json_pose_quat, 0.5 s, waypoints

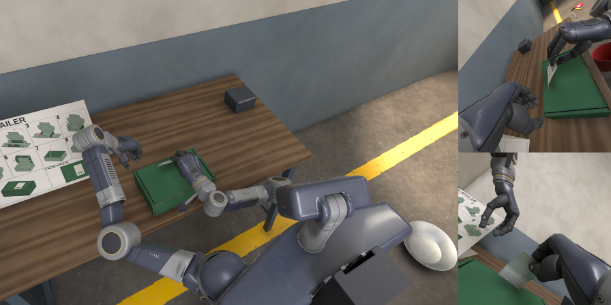R 569 122 164, 85 9 -51, 51 5 86, 0, tips 15 42 123, 20 53 125, 2 52 125, -12 45 119, -27 50 109. L 622 262 176, 0 0 -100, -43 90 0, 24, tips 15 -27 125, 21 -66 125, 4 -67 125, -13 -67 121, -28 -69 109. Base. Camera -127 405 1085, 53 -40 -75, -51 -86 9
{"right": {"position": [0.569, 0.122, 0.164], "rotation": [0.328, 0.583, 0.646, 0.368], "gripper": 0.000, "thumb": [0.015, 0.042, 0.123], "index": [0.020, 0.053, 0.125], "middle": [0.002, 0.052, 0.125], "ring": [-0.012, 0.045, 0.119], "little": [-0.027, 0.050, 0.109]}, "left": {"position": [0.622, 0.262, 0.176], "rotation": [0.001, -0.221, 0.975, 0.000], "gripper": 0.024, "thumb": [0.015, -0.027, 0.125], "index": [0.021, -0.066, 0.125], "middle": [0.004, -0.067, 0.125], "ring": [-0.013, -0.067, 0.121], "little": [-0.028, -0.069, 0.109]}, "base": [0.000, 0.000, 0.000]}

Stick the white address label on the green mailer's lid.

{"right": {"position": [0.547, 0.120, 0.130], "rotation": [0.297, 0.599, 0.665, 0.333], "thumb": [0.016, 0.069, 0.110], "index": [0.019, 0.031, 0.113], "middle": [0.005, 0.040, 0.119]}, "left": {"position": [0.619, 0.171, 0.148], "rotation": [0.000, -0.217, 0.976, 0.000], "thumb": [0.015, -0.028, 0.124]}}
